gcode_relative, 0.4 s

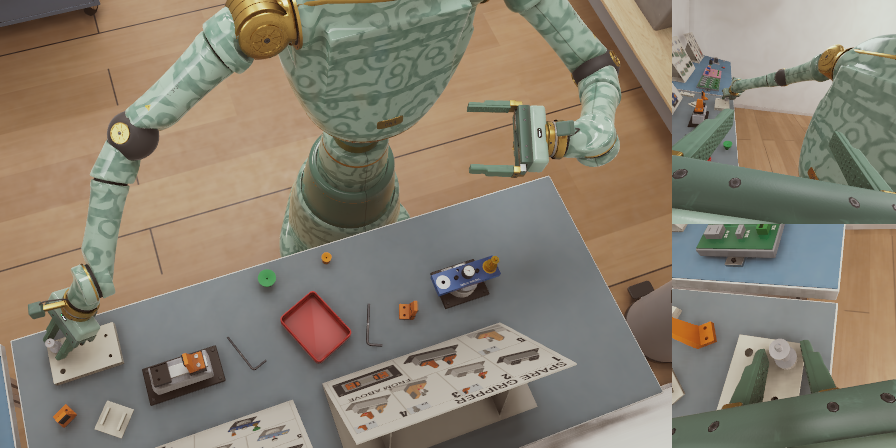R 337 -794 924, 24 -63 -74, -93 -36 1, 37. L 326 65 1300, -37 -93 -7, -93 36 9, 110. Base. Camera 789 -419 2288, -36 18 -92, 33 94 5

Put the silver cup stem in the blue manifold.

T1 G91 G1 X-0.1 Y-0.2 Z-0.4 A0.0 B0.0 C0.0 S0.5
